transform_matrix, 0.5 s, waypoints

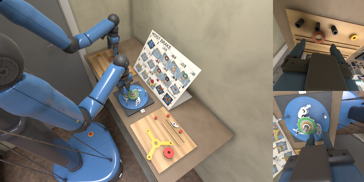R 412 -32 87, 0 -1 -100, -99 -13 0, 32. L 508 344 85, -19 0 -98, 1 -100 0, 87. Base. Camera 210 -524 790, 30 52 -80, 86 -51 -1
right matrix: 0.126 -0.992 -0.001 0.412 -0.992 -0.126 -0.005 -0.032 0.005 0.002 -1.000 0.087; gripper: 0.032
left matrix: 0.982 0.006 -0.191 0.508 0.006 -1.000 0.003 0.344 -0.191 -0.004 -0.982 0.085; gripper: 0.087
base: 0.000 0.000 0.000

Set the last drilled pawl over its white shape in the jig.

right matrix: 0.166 -0.986 -0.002 0.457 -0.986 -0.166 -0.002 -0.126 0.002 0.002 -1.000 0.106
